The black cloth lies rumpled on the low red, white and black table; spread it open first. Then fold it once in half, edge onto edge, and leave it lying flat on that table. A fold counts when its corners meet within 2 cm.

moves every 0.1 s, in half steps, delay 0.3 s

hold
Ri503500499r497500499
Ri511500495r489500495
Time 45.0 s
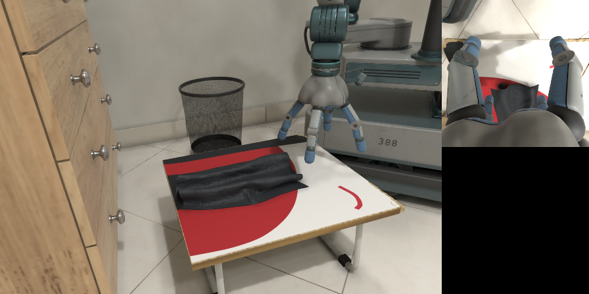C527 R550586421500600500454500411160t500407658i593500658m500593658r407500658e563460458

Ri518500490r482500490
Ri523500486r477500486
Ri515500490r485500490
Ri514500490r486500490
Ri509500492r491500492
hold
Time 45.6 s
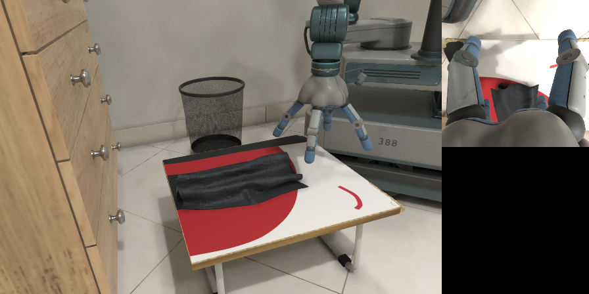C527 R550586421500600500454500411160t500407658i609500649m500593658r391500649e563460458

Rt500501500m500499500
R490498497500506500500t500505500m500495500
R473498491500514500500
R456496484500522500500t500504500m500496500
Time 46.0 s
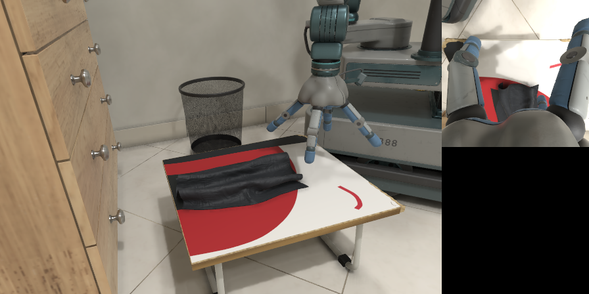C527 R550586421500600500454500411160t500407658i623500639m500593658r377500639e563460458

R444494480500530500500t500504500m500496500
R437494478500532500500t500504500m500496500
R437494478500534500500t500501500m500499500
R435494476500534502500t500508502i498500501m500488503r502500501
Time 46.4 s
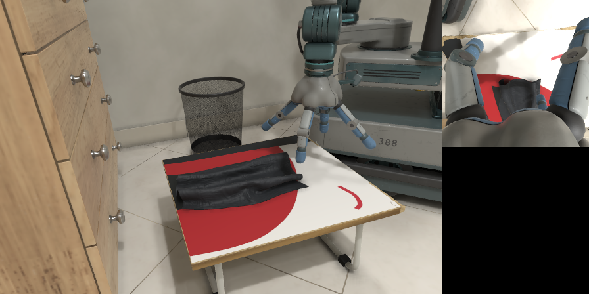C527 R544585419500600500446500416157t500412658i624500638m500588658r376500638e561461457

R435494476500534502500t500501500i500500499m500500499r500500499
R437494476498532500500t500508501i498500502m500488502r502500502
R436494478498532500500t500514501i496500504m500478502r504500504
R436494478500534502500t500502500i500500501m500496500r500500501
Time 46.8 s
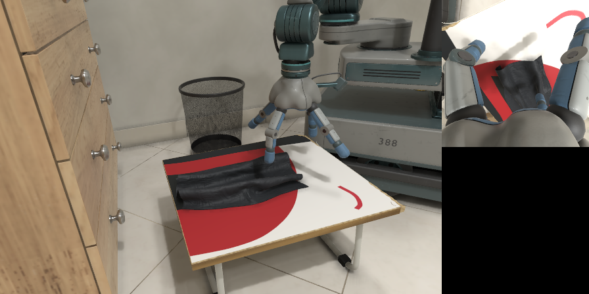C527 R531584414500600500426500433149t500416658i624500638m500584658r376500638e555465456

R437494476500534502500t500492498i502500498m500510497r498500498
R437502476500528500500
R437514478500522500500
R446526481498514502500
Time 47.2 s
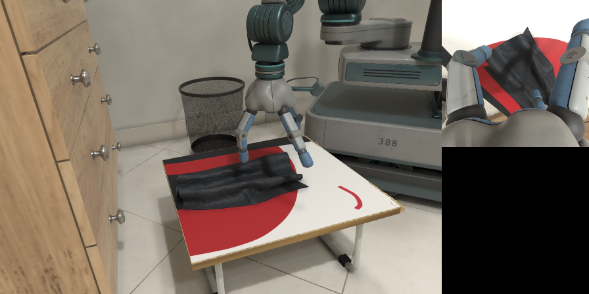C527 R517583409500600500412500453120t500428660i621500641m500567661r379500641e549470453

R456532484498506502500m500502500
R471524489
R487512495
hold
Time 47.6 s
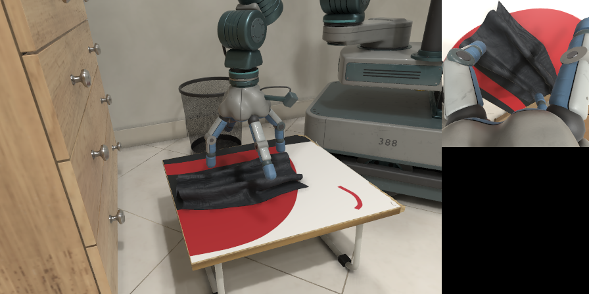C527 R504585404500600500405500469147t500417657i624500638m500583657r376500638e542479449

hold
R502502500
R502520504
R503538506
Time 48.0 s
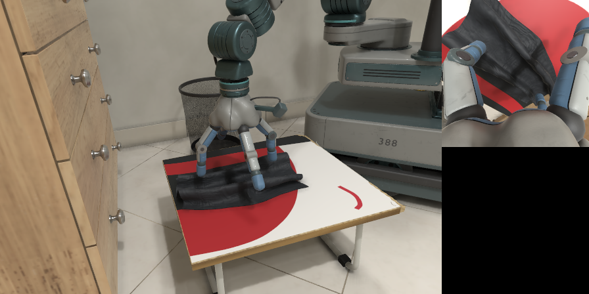C527 R500589403500600500405500470148t500416657i624500638m500584657r376500638e540484448

R501542506
R500534502
R500530502
R500526500
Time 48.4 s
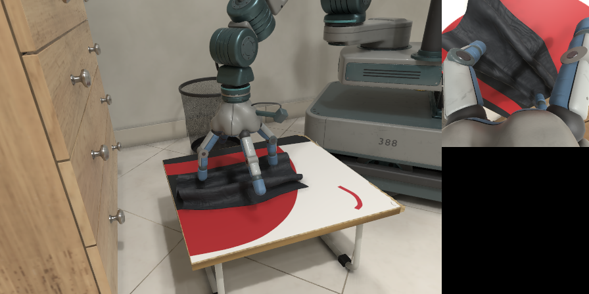C527 R500593404500600500405500470148t500416657i624500638m500584657r376500638e540486447

R500514500
R502506500
hold
Rt500501501
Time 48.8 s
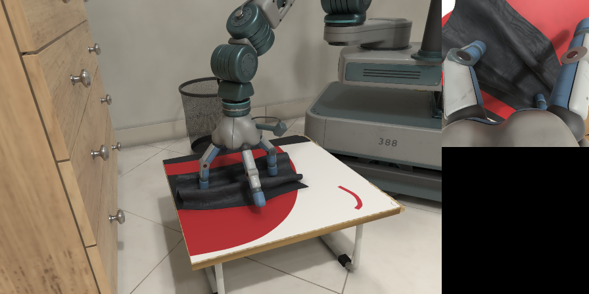C527 R500600404500600500405500470149t500416657i624500638m500583657r376500638e539491446

R502506504t500502501
R498506522
R495506547
R492506565
R495506571
R501506572m500498500
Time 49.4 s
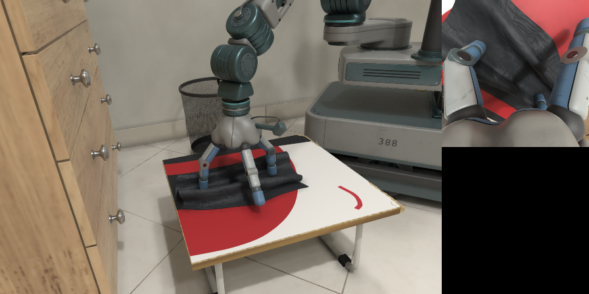C527 R500600407500600500405500470150t500416657i624500638m500585657r376500638e539490447

R509506571
R519506570
R525506570m500498501
R527506570t500501500m500498501
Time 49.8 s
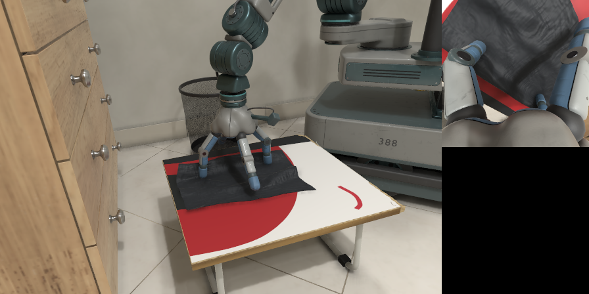C527 R499600421500600499405500470149t500416657i624500638m500585657r376500638e536484455

R529506567m500497501
R531506567
R531506567
R526506562m500497501
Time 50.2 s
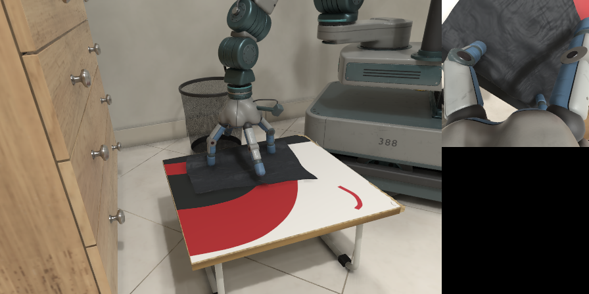C527 R504600435500600499405500470148t500417658i624500638m500585657r376500638e536477463

R523506552
R515506533t500499500
Rm500497501
hold
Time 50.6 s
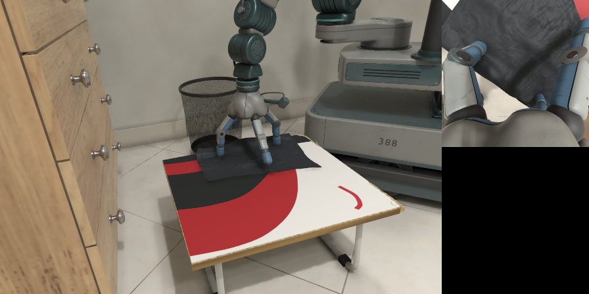C527 R509600447500600499405500470147t500418657i624500638m500584657r376500638e536472470

R502502504
R502480504m500496501
R504458496500502500500
R508458463500506500500m500500501
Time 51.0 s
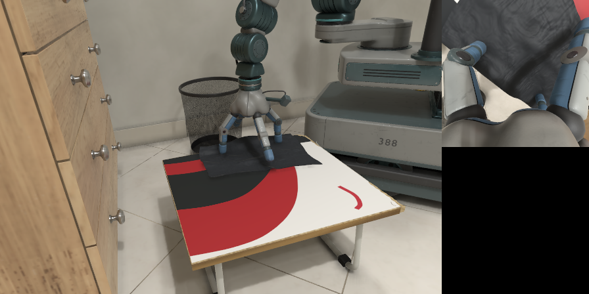C527 R510600449500600500405500470148t500417657i624500638m500584657r376500638e537471472

R517472428500510500500m500502500
R519488410502514500500
R519496408500514500500
R516500422500512500500m500501499
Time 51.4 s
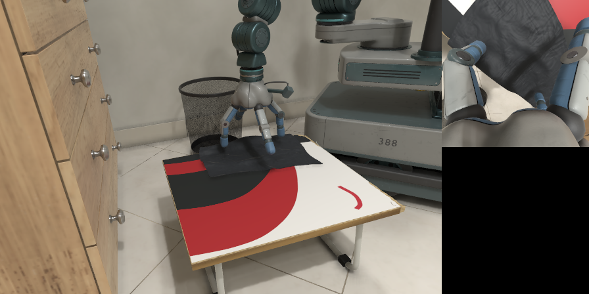C527 R512593444500600500404500473146t500416657i624500638m500582658r376500638e540467472

R512500442500510500500
R507500469
hold
hold
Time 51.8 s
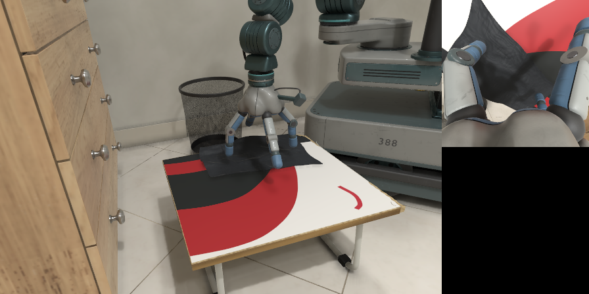C527 R516592426500600500402500482148t500416657i624500638m500583658r376500638e544469460

R500500500
R500504500
R498522502
R498538504
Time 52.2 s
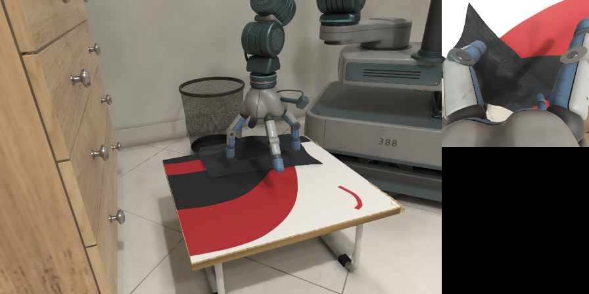C527 R516591424500600500401500484148t500416657i624500638m500583657r376500638e545470458

R498540504
R500532502
R500518502
R498506502
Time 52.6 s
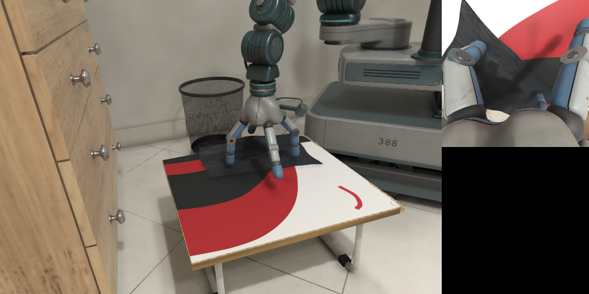C527 R516597424500600500401500484148t500416657i624500638m500583657r376500638e544472456

R496506519500496500500
R492506539500494500500
R487506554500494500500
R486504556500492500500t500502501
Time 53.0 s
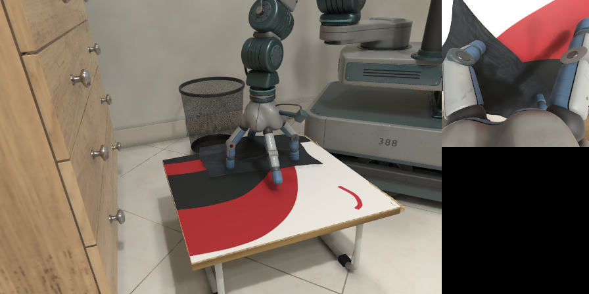C527 R516600425500600500401500483148t500416657i624500638m500583657r376500638e543475455

R486504558502492500500m500499501
R488506556502492500500
R488506556500492500500t500502501
R488506558500494500500
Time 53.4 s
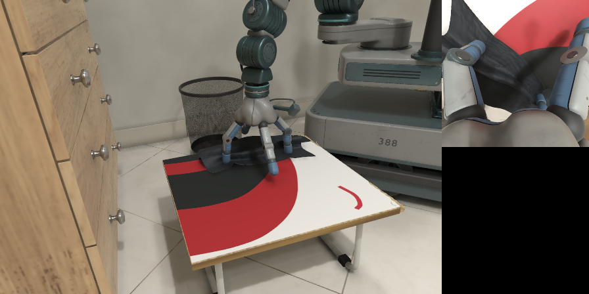C527 R513600435500600499403500478150t500415657i624500638m500584657r376500638e540473461

R487506554502494500500t500503501m500497502
R489506547502494502500m500497501
R493506531502496502500m500496501
Rt500503501m500494502
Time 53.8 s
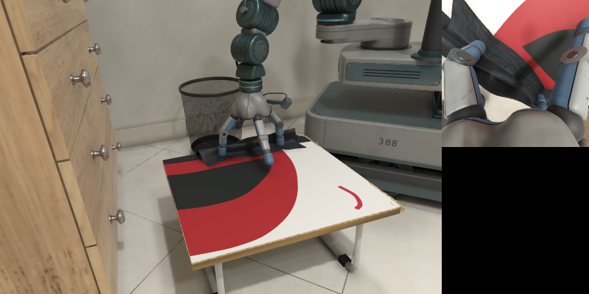C527 R510600446500600499404500472151t500416658i624500638m500585657r376500638e537472469

R501506506t500507501i497500503m500488502r503500503
Rt500510502i493500506m500483503r507500506
Rt500508501i493500506m500487502r507500506
Ri493500506m500491501r507500506
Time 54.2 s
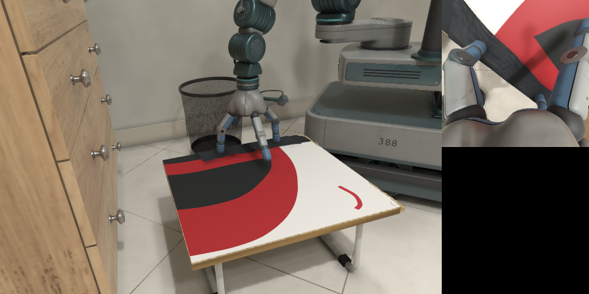C527 R509600450500600500405500470149t500416658i624500638m500584658r376500638e536471472

Rt500504500i493500505m500496500r507500505
Rt500503500i494500505m500498500r506500505
Rt500502500i497500502m500499500r503500502
hold
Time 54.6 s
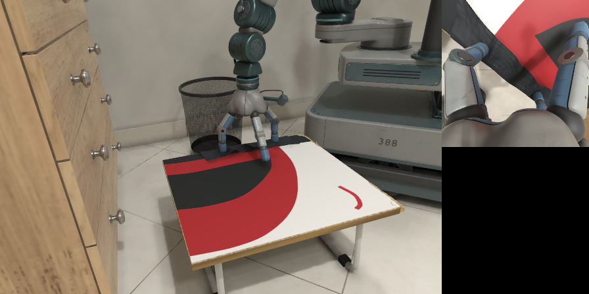C527 R509599451499600500405499470137t500421658i616500645m500577659r384500645e536471472

Ri504500497m500499500r496500497
Ri507500495r494500495
Ri507500494r493500494
hold
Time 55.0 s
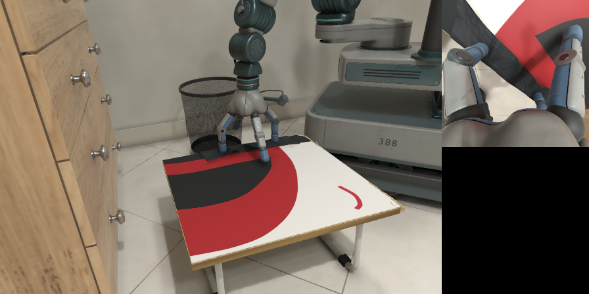C527 R509600451500600500405500470137t500421657i613500648m500577658r387500648e536471472

Ri504500497r496500497
Rm500499500r499500499
Ri502500498
Rr500500499
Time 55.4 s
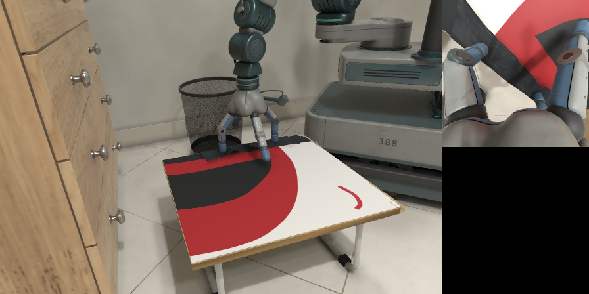C527 R509600451500600500405500470137t500421657i620500642m500577658r381500642e536471472

Rr499500499
R500506502500500500500i501500499
hold
Rr499500499
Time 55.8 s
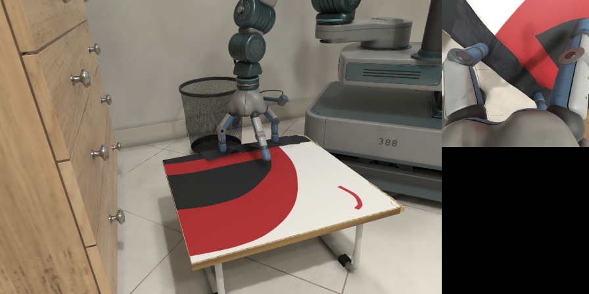C527 R509600451500600500405500470137t500421657i622500640m500578657r380500641e536471472

hold
hold
hold
hold
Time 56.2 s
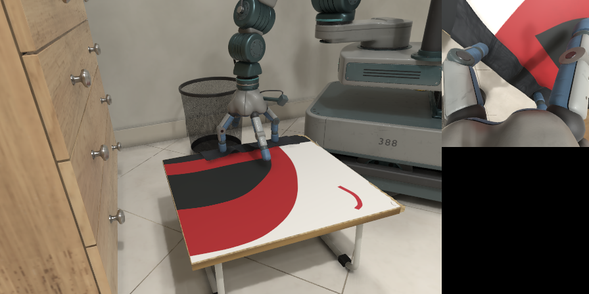C527 R509600451500600500405500470137t500421657i622500640m500577657r379500640e536471472

hold
hold
hold
hold
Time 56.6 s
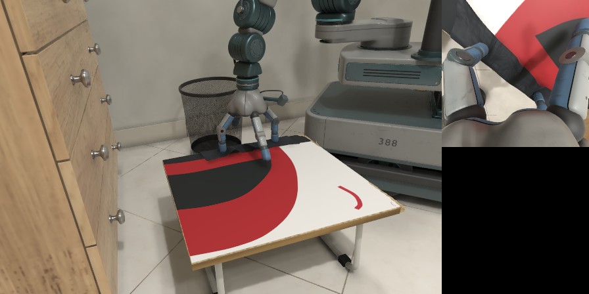C527 R509600451500600500405500470137t500421657i622500640m500577657r378500640e536471472

hold
hold
hold
hold
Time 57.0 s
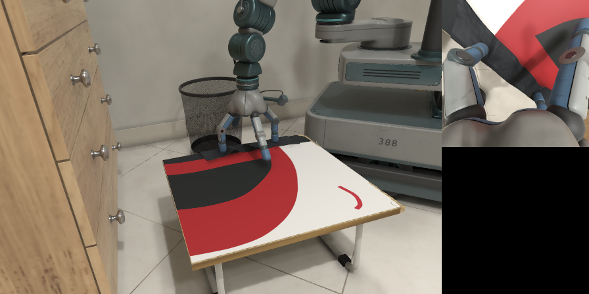C527 R509600451500600500405500470137t500421657i622500640m500577657r378500640e536471472

R510506477500498500500
R519506454
R528506435500496500500
R529506431500494500500
R531506427500494500500
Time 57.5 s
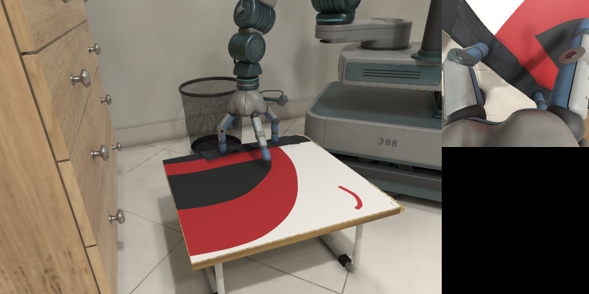C527 R509600450500600500405500470137t500421657i622500640m500578657r378500640e536471471

R529506427500494500500
R529506427
R529506429498496500500
R531506429498494500500
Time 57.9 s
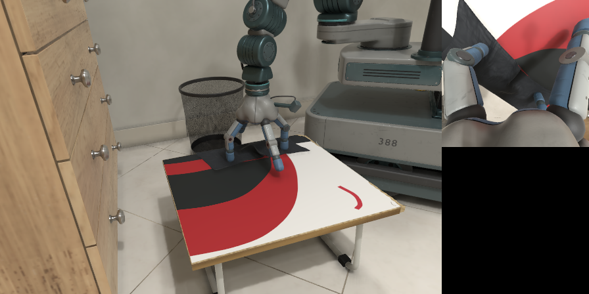C527 R515600436500600500406500467137t500422657i622500640m500578657r378500640e541473462

R531506427500494500500
R529506427500496500500
R529506431498496500500
R528506435498494500500
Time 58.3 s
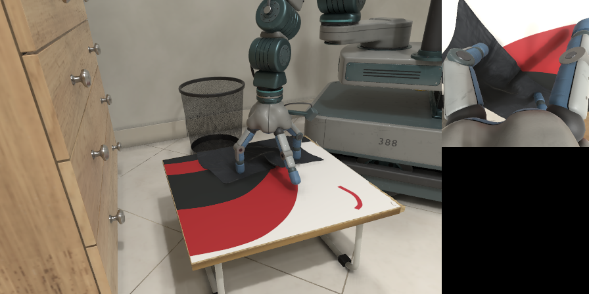C527 R520600421500600500407500464137t500422657i622500640m500578657r378500640e545475453

R523506445
R515506466
hold
hold
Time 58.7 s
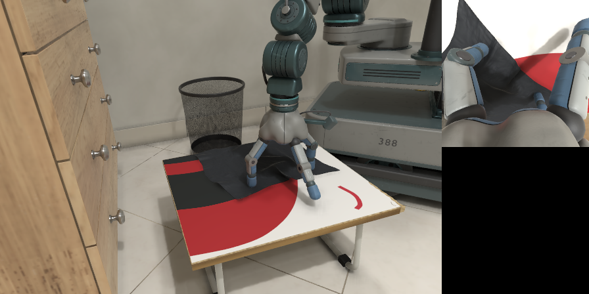C527 R526600406500600500408500460137t500422657i622500640m500578657r378500640e550478444

R502502500
R500478502
R495454511
R480456540500504500500t500495500i502500498m500505500r498500498
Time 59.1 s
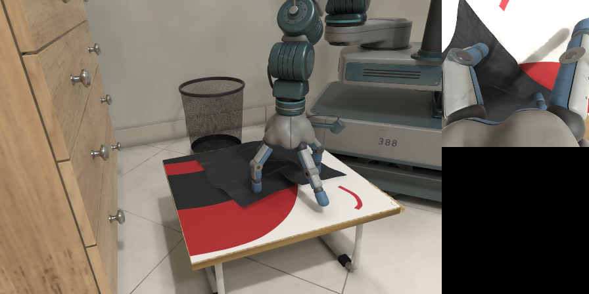C527 R528600402500600500408500460137t500422657i622500640m500578657r378500640e552479442

R465476574500506500500t500494500m500507500
R457490593500508500500m500506500
R456496597500508500500
R454500599502508500500
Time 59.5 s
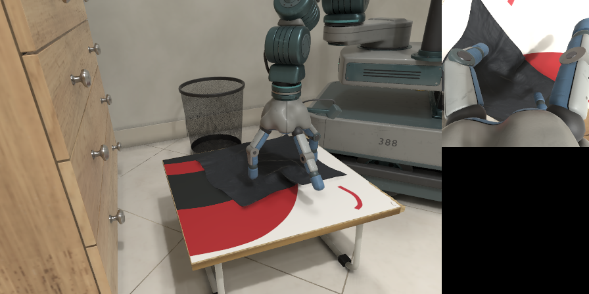C527 R525592408500600500408500461140t500420658i623500639m500579658r377500639e552473446

R453500595502508500500
R462500580500508500500r500500501
R474500559500506500500
R485500532
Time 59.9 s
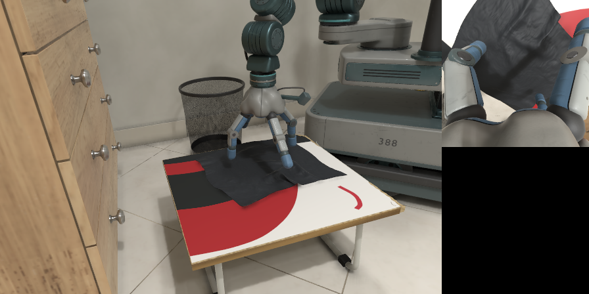C527 R515592429500600500406500467148t500417658i624500638m500584658r376500638e545469459

hold
hold
R500500500
R502504500
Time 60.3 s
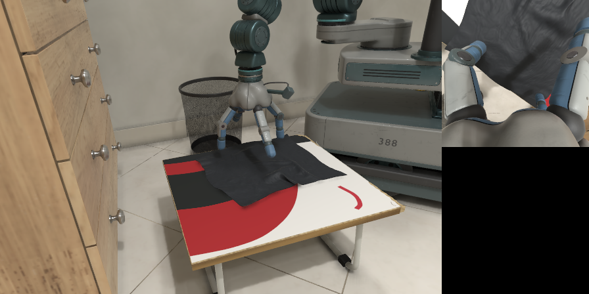C527 R510592440500600500405500470148t500417658i624500638m500584658r376500638e541467468

R510520497500496500500
R515538492500494500500
R512542495
R504532498500498500500
R502516500
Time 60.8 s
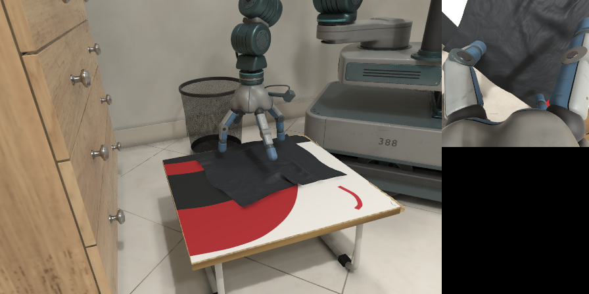C527 R511595439500600500405500468148t500417658i624500638m500584658r376500638e540469467

R500506502
R495506515500502500500
R489506529
R484506540500502500500m500499500
